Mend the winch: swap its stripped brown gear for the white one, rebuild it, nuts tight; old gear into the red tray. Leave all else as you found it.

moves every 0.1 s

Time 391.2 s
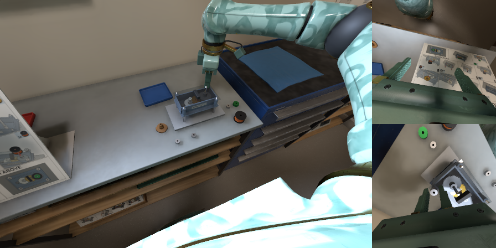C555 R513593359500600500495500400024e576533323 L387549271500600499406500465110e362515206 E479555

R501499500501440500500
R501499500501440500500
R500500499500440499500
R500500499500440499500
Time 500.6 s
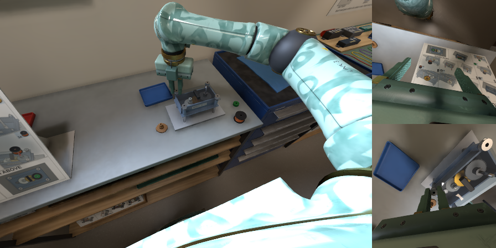C555 R484593348500600500595500470017e553545328 L387549270500600499406500465110e362515206 E479555

R500500499500560500500
R500500499500560500500
R500500499500560500500
R501499499500560500500
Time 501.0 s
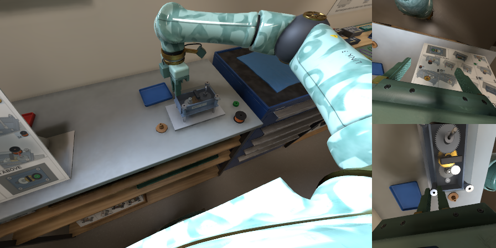C555 R484594348500600500546500411017e553538328 L387549270500600499406500465110e362515206 E479555

R501499499500560500500
R500499499500560500500
R500499499500560500500
R500499499500560500500
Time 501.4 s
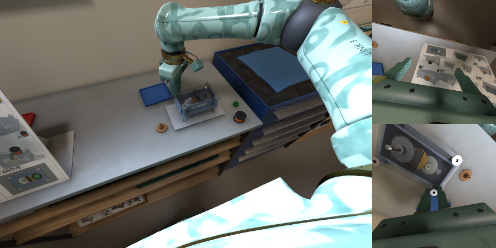C555 R484594347500600500450500413017e553531327 L387549270500600499406500465110e362515206 E479555

R501499499500560500500
R501499499500560500500
R501499499500560500500
R500499499500560500500
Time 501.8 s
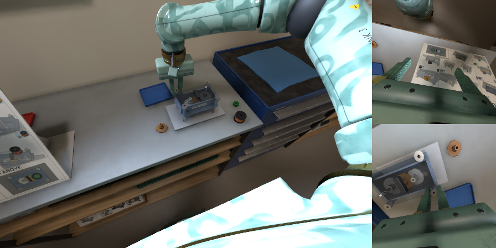C555 R484594347500600500404500473017e552525327 L387549270500600499406500465110e362515206 E479555

R500499500500560500500
R500499500501560500500
R501499500501561500500
R501499500500557500500
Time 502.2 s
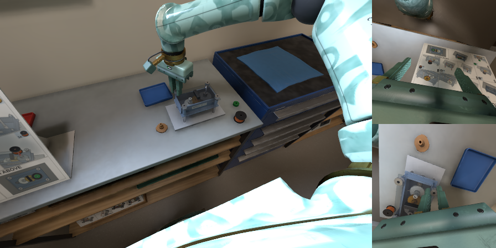C555 R484594347500600500418500558016e549518325 L387549270500600499406500465110e362515206 E479555

R500499500500480500500
hold
R501500500
R500500500500498500500
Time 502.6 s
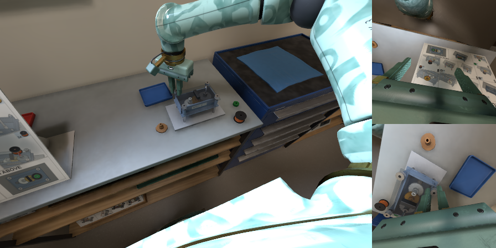C555 R484594347500600500410500543016e550519325 L387549270500600499406500465110e362515206 E479555

hold
R501500500500488500510
R501500500500466500509
R500500500500448500500
